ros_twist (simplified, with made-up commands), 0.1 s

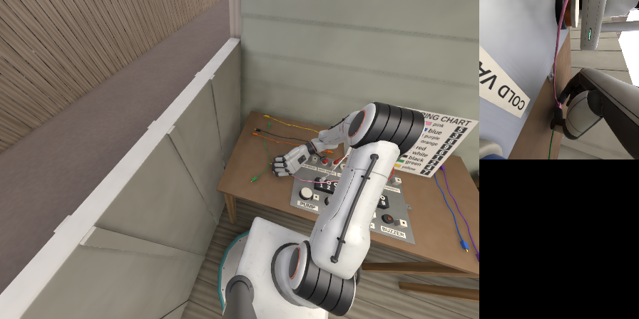R 501 181 6, 10 76 -64, -99 12 -1, 2, tips 24 50 155, 25 83 157, 9 62 105, -14 57 94, -30 56 84. Base. Head 22 56. Camera 7 183 751, 51 21 -83, 37 -93 0

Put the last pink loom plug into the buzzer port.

twist: {linear: {x: 0.002, y: -0.009, z: 0.039}, angular: {x: 0.00, y: 0.00, z: 0.00}}
gripper: {position: 0.000}
thumb: {thumb_x: 0.010, thumb_y: 0.004, thumb_z: -0.019}
index: {index_x: 0.001, index_y: 0.003, index_z: -0.021}
middle: {middle_x: 0.000, middle_y: 0.000, middle_z: 0.000}
ring: {ring_x: 0.000, ring_y: 0.000, ring_z: 0.000}
little: {little_x: 0.000, little_y: 0.000, little_z: 0.000}
cmd_vel: {linear: {x: 0.000, y: 0.000}, angular: {z: 0.00}}
head: {pan: 0.00, tilt: 0.00}
